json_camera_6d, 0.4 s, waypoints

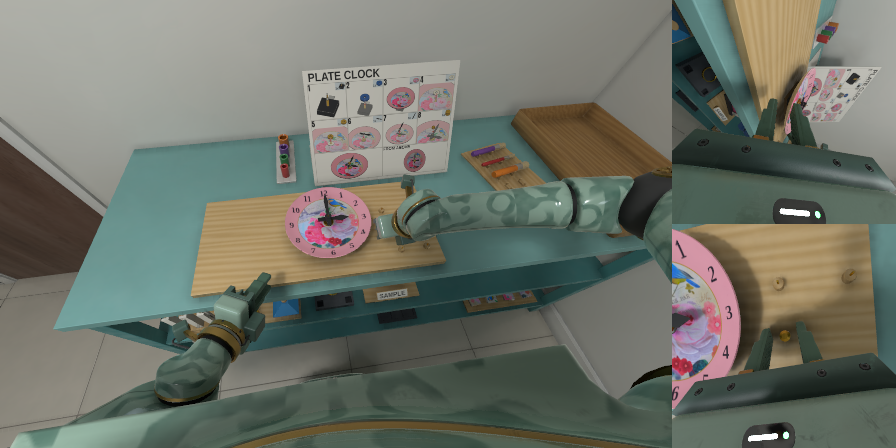R 135 12 651, -9 13 99, 98 -18 12, 34. L -147 123 523, 25 -46 85, 14 -85 -50, 20. Base. Head -8 56. Camera 580, 0 -56 -83
{"right": {"position": [0.135, 0.012, 0.651], "rotation": [-0.197, -0.975, 0.106, 0.976, -0.185, 0.116], "gripper": 0.034}, "left": {"position": [-0.147, 0.123, 0.523], "rotation": [-0.958, -0.245, 0.152, 0.138, -0.852, -0.505], "gripper": 0.020}, "base": [0.000, 0.000, 0.000], "head": [-0.137, 0.973]}

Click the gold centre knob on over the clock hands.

{"right": {"position": [0.134, 0.011, 0.652], "rotation": [-0.197, -0.975, 0.098, 0.976, -0.186, 0.115], "gripper": 0.001}, "left": {"position": [-0.147, 0.123, 0.523], "rotation": [-0.958, -0.245, 0.152, 0.138, -0.852, -0.505], "gripper": 0.020}, "base": [0.000, 0.000, 0.000], "head": [-0.137, 0.973]}
